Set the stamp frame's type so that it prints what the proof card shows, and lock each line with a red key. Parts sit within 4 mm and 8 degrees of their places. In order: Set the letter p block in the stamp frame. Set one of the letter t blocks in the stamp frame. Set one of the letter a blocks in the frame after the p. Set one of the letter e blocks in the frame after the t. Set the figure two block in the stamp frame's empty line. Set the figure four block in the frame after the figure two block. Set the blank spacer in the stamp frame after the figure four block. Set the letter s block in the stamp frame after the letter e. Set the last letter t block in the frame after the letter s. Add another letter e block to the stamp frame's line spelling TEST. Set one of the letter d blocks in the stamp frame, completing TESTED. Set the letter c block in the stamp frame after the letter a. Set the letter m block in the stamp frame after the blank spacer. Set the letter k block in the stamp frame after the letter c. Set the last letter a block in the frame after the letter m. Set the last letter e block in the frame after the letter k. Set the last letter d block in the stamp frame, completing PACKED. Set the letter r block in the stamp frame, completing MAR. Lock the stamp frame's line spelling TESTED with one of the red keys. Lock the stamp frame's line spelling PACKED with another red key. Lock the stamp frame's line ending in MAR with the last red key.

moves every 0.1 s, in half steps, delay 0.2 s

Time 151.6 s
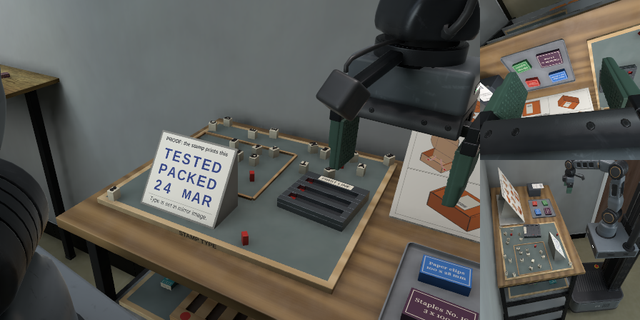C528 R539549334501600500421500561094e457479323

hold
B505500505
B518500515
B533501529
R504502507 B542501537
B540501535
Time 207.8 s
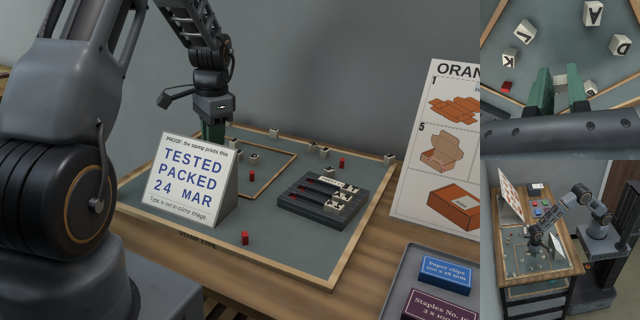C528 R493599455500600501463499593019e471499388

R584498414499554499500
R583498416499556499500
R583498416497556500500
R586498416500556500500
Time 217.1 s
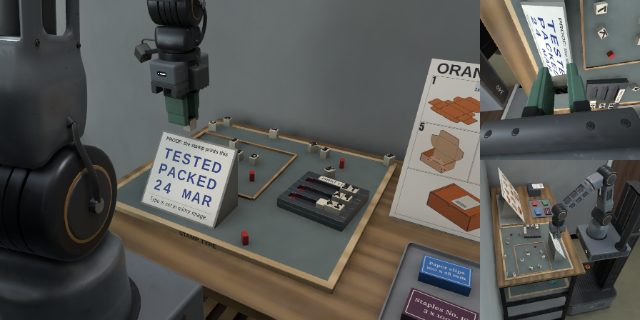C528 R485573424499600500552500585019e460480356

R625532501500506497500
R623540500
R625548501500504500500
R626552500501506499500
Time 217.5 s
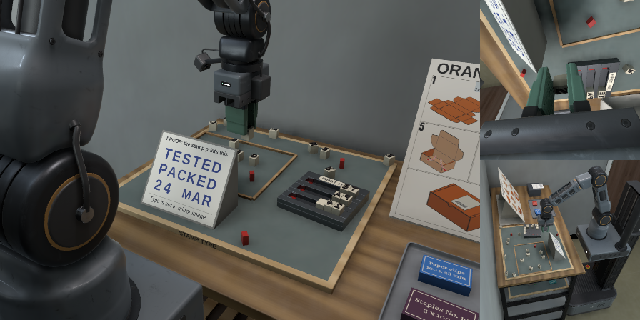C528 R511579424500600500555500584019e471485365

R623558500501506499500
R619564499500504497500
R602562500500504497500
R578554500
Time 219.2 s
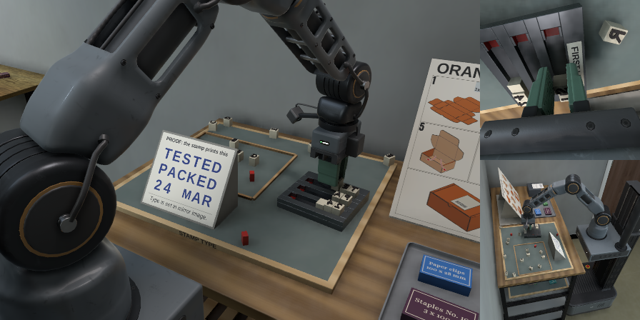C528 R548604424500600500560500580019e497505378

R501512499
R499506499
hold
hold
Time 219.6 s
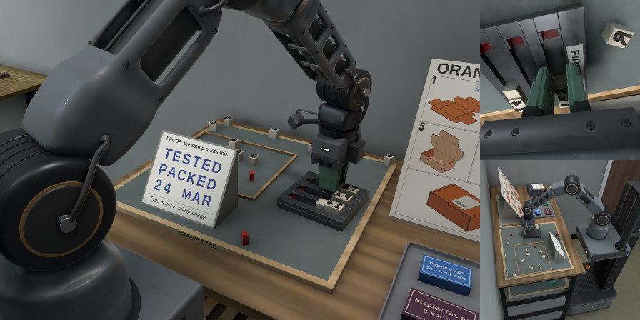C528 R548606423500600500560500580019e497506378

R500500500500500500500
hold
hold
hold
R500500500500500500510
R500500500500500500505
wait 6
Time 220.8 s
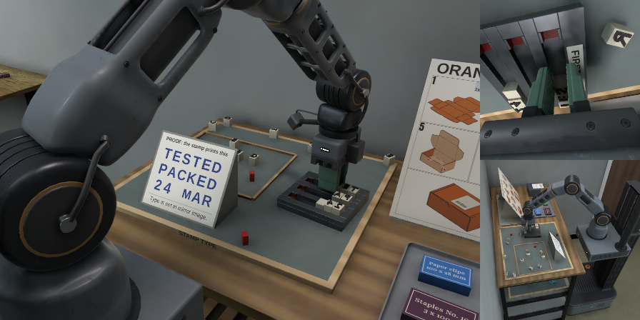C528 R548606423501600500560499580024e497506378

R500496500
R500482500
R498472509500494500505
R490468529503478500500
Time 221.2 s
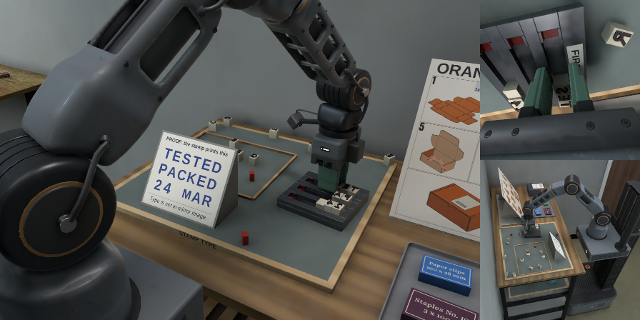C528 R548604423500600500560499580024e497505378

R482472553505460497500
R475482579507442495500
R469494595508428494500
R466500604508422491500
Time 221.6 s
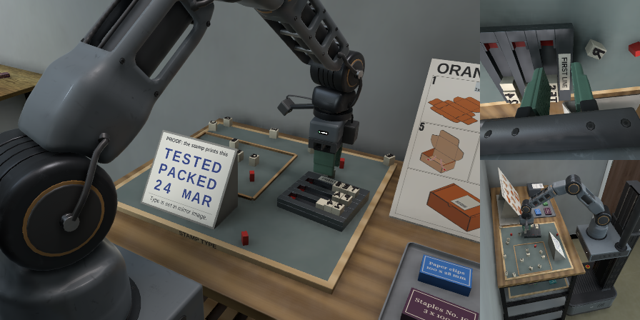C528 R544599434502600504536496593029e494505381

R465498605509420490500
R464496607509420487500
R465498608508420485500
R466498607506422484500
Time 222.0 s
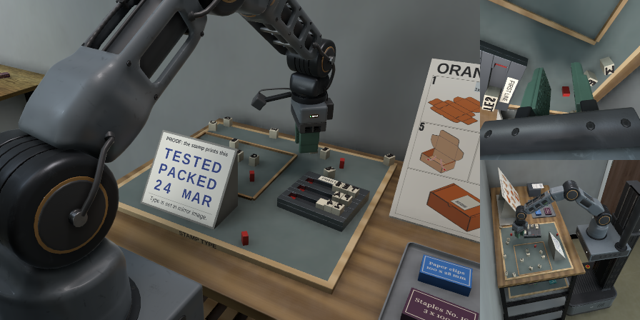C528 R537598457505599512477490597029e490511390

R465498605507422483500
R465498605506422481500
R469498598506428481500
R475500579503442484500
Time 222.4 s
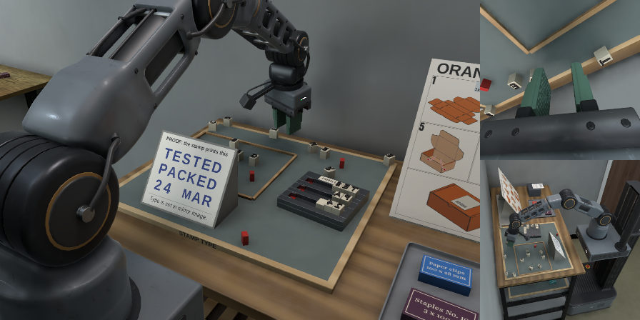C528 R529598480509598520426493567029e486521400

R483504558504458487500
R493508532503478494500
R499508513501494499500
R501504501501500499500
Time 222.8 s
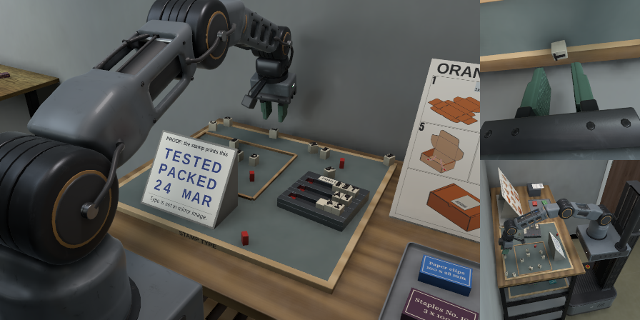C528 R525598493510596525408500540029e485532406

R500502500
hold
hold
R503516503500498500500
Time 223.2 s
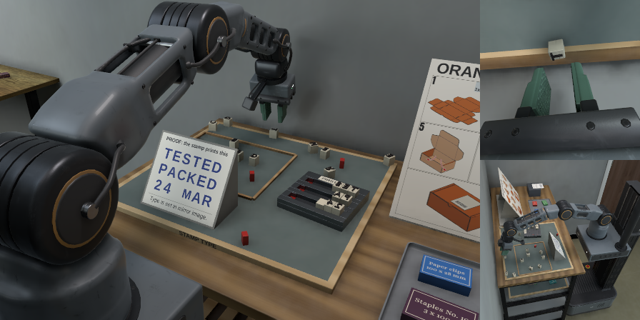C528 R525599493511596525408500540029e485533406

R506530508
R508536509500498500500
R506532508
R503524505
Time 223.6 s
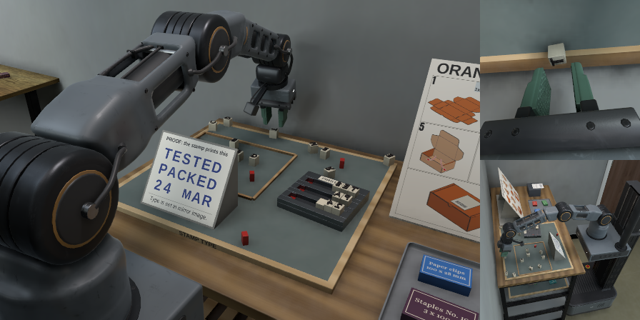C528 R526604495511596525408500539029e485538407

R502516504500500500484
R500508503
hold
hold
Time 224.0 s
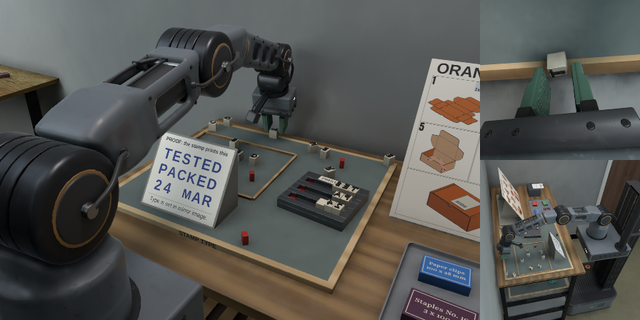C528 R527608495510596525408500538029e486543408

R500500500
hold
hold
R500500500500500500493
R500500500500500500504
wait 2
R500482500
R501464496500496500500
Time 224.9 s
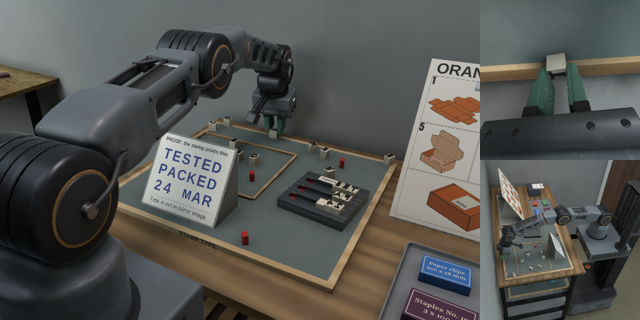C528 R527608495511596525408500538019e486543408

R509450475499486501500
R516450450496474502500
R522466415494454500500
R526486389492440500500
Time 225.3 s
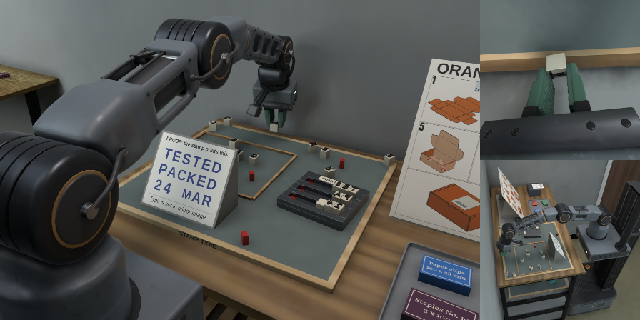C528 R528600492508596525405500532019e487532404

R531496375493432502500
R532498373495430503500
R531498372497430503500
R534498372500428503500
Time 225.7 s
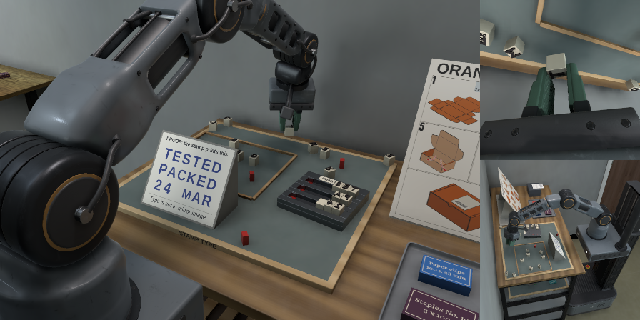C528 R534597469498597523401500488019e491514392

R534498372502428504500
R533500376503432505500
R525502397506442505500
R520504421504454504500
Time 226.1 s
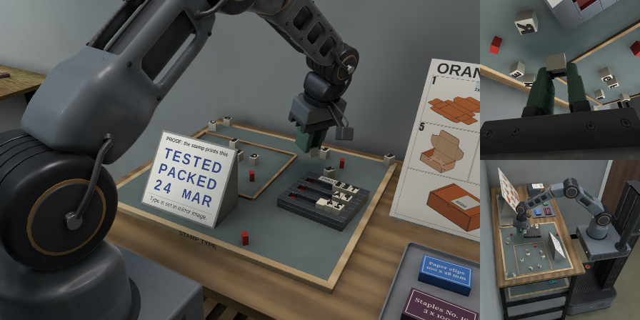C528 R541597441485597519420499440019e497506379

R512508454501474501500
R506512481500490500500
R503510497
hold
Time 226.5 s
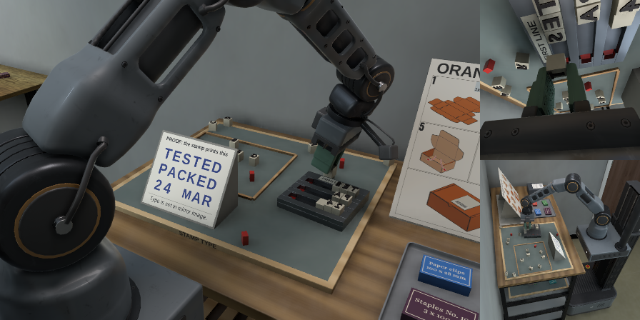C528 R544598427478596516440500420019e499505375

R500500500500500500500
hold
hold
hold
R497502500
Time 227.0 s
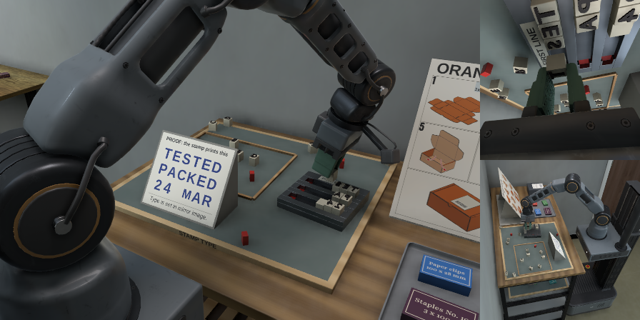C528 R544599427478596516440500420019e499505375

R496508499
R497514500
R500516500500498500500
R501516499
R501514499
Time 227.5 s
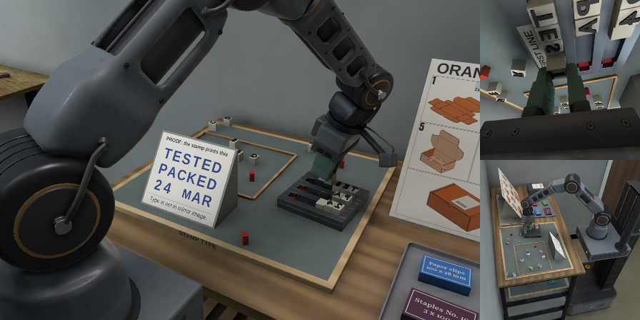C528 R544601427478596516441500419019e500506375

R501514499
R503512500
R501512499
hold
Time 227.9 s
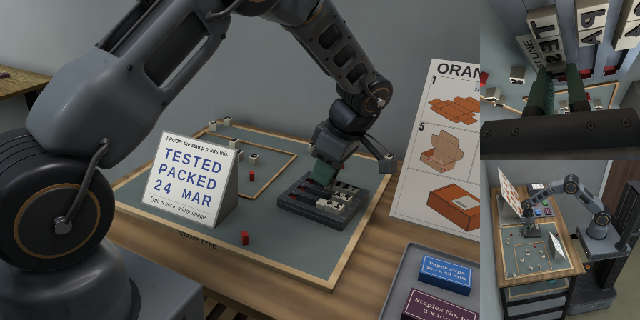C528 R544604426478596516441500419019e501507376

hold
hold
R500500500500500500510
R500500500500500500505
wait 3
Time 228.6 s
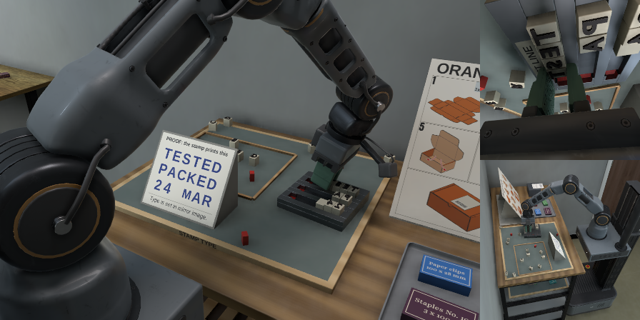C528 R544605426478596516441500419019e501508376

hold
R500492500
R500478500
R500468500499502499500
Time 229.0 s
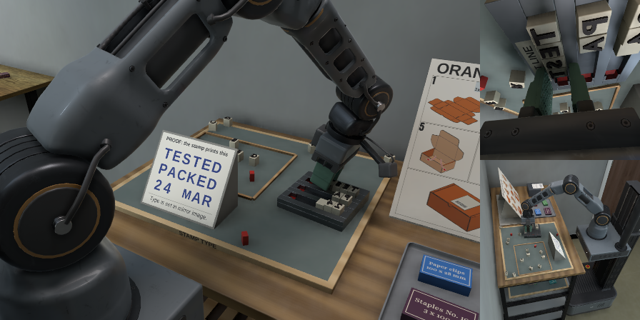C528 R544605426478596516441500419024e501507376

R503464500497502495500
R506472511492502491505
R510488531488504487500
R519498560485506481500
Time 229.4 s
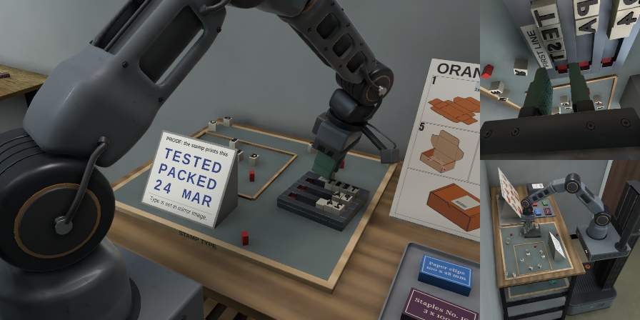C528 R545598427482597514440500420024e498504375

R528502586483506480500
R531502603486504482500
R530502605491504486500
R527502596495502490500
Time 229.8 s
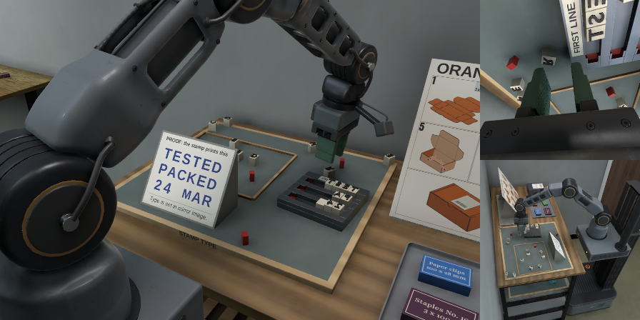C528 R550597444495600503437499423029e499515386

R522504581
R518506561500500497500
R509508532
R503508511
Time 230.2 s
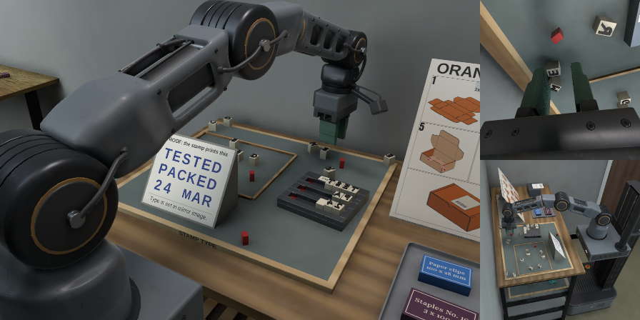C528 R555598461500600500436500423029e501536397

R501504501
hold
hold
R500516500500498500500
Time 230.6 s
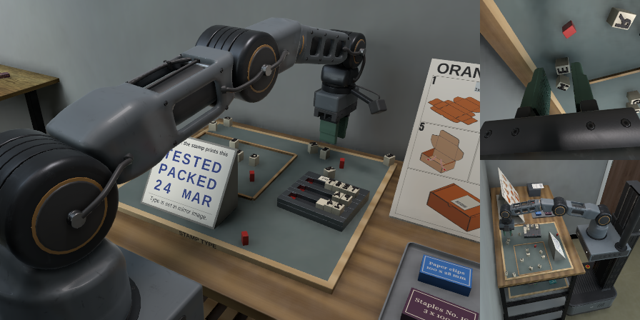C528 R555599462500600500436500423029e502540397

R499534499500496500500
R499542499
R499534499500498500500
R500526500500498500500
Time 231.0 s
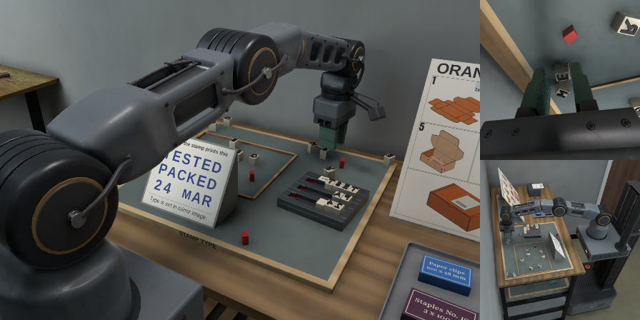C528 R555605462500600500437500422029e502541398

R500518500
R500508500
hold
R500500500
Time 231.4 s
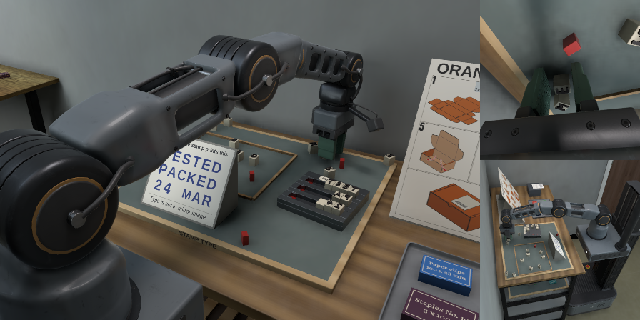C528 R555609462500600500438500422029e502543398

R500500500500500500484
R500500500
R500502500
hold
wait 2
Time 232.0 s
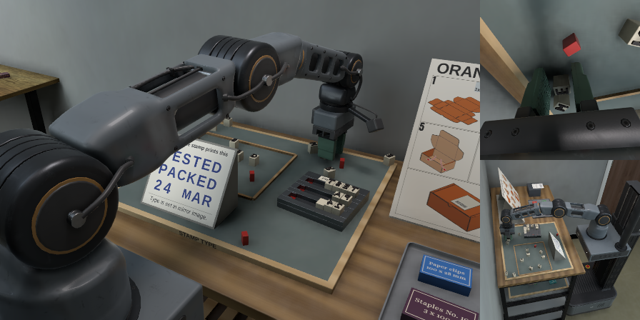C528 R555609462500600500438500422022e502544398

hold
R500498500500500500493
R500498500500500500504
hold
hold
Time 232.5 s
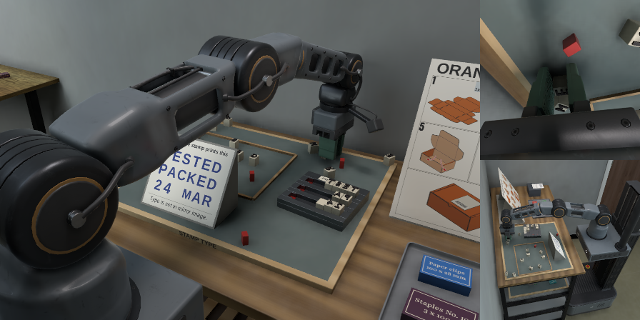C528 R555609462500600500438500422019e502543398

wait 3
R500486500
R500468500500502500500
R498452496500512500500
R495450490500526500500
R493466483500546500500
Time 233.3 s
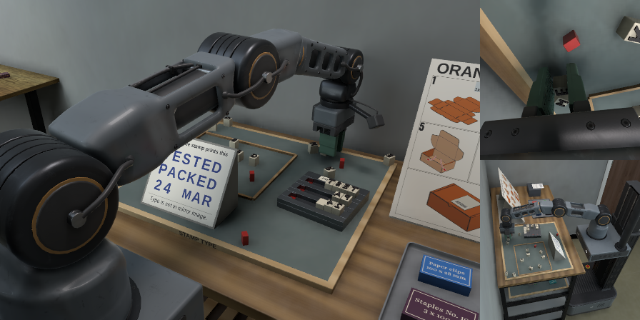C528 R555605462500600500437500423019e502540397

R490486475499562501500
R488496471499572501500
R488496471499574499500
R488498471499576499500
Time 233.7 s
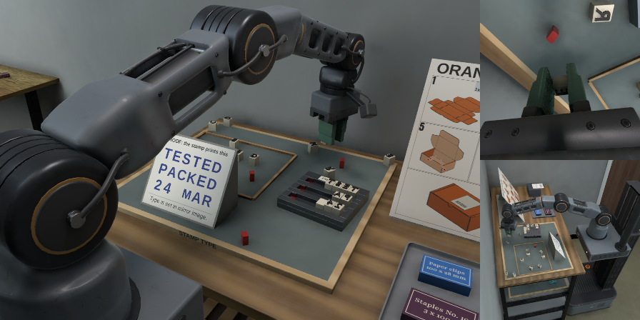C528 R553599458499600500413500451019e500529394

R488500471500578500500
R488498471500576500500
R487498472500576500500
R487498472500578500500
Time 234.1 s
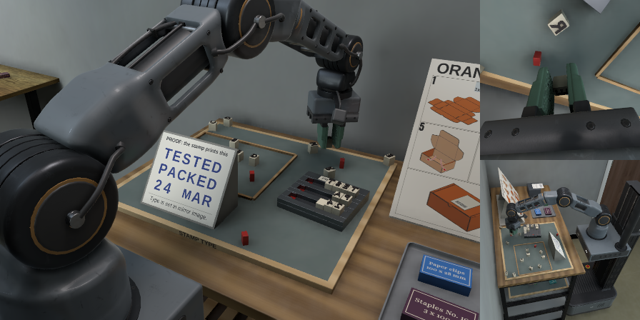C528 R551599452500600500400500506019e498520391

R487498470499578501500
R488498471497576500500
R488498471499576499500
R488498471500578500500
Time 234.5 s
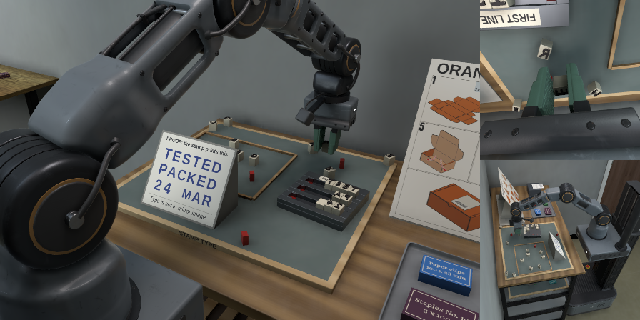C528 R548598446500600500420500560019e497514387

R488498471500578500500
R488498471500576500500
R487498472499576499500
R488498471499576499500
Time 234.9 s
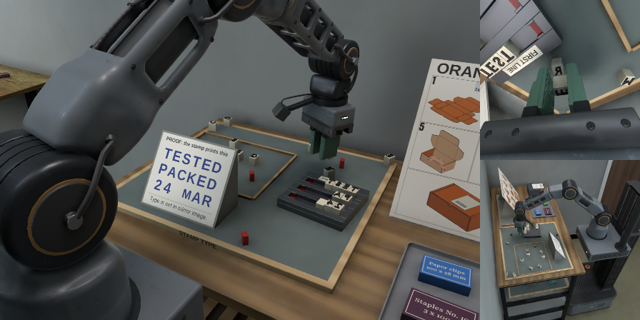C528 R546598439500600500465500594019e495508384

R488498471500576500500
R488498471500576500500
R489500474500574500500
R490502478500560500500
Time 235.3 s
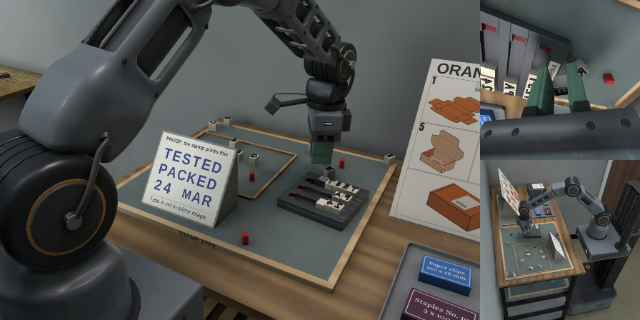C528 R543598433500600500521500598019e493504380

R493506483500544500500
R497508492500524500500
R498510496500510500500
R500508500
